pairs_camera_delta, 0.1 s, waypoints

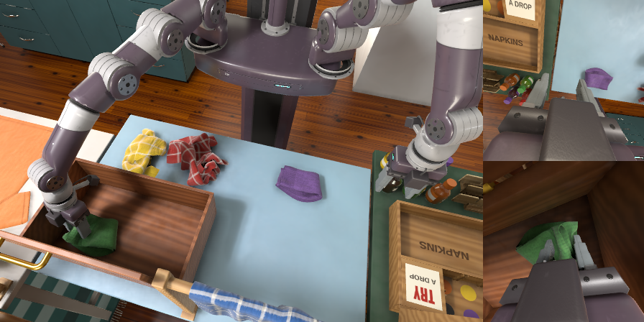R -460 192 829, -7 72 69, -90 -34 26, 41. L 356 63 684, -1 55 83, -96 -23 14, 56. Base. Camera 1657, 1 -55 -84

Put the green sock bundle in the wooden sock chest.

R: position x=-5 y=-3 z=-3 rotation rx=+1.0 ry=-1.2 rz=+1.4 grip=+9 | L: position x=+1 y=+0 z=+0 rotation rx=-0.1 ry=+0.3 rz=+0.4 | base forward=+0 left=+0 turn_left=+0.0
